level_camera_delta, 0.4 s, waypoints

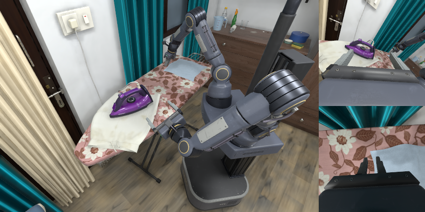R 62 691 1283, -26 95 17, 57 0 82, 24. L 0 526 541, -49 7 87, 78 -41 47, 110. Camera 1615, 0 67 74, 100 0 0

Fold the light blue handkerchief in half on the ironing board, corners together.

R492555523500500500500 L500500501500500500500
